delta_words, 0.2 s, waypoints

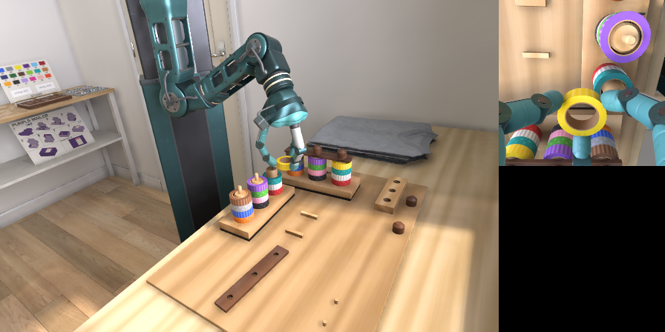R 54 314 637, 1 100 0, -44 0 90, 41, tips 0 -29 152, 25 14 152, -26 15 153. Base. Camera 436, -4 45 89, 100 10 0

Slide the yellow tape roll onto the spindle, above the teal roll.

R left 26 up 12 away 12 cw 15 close 14t500507498i490493496m511493496 B500500500
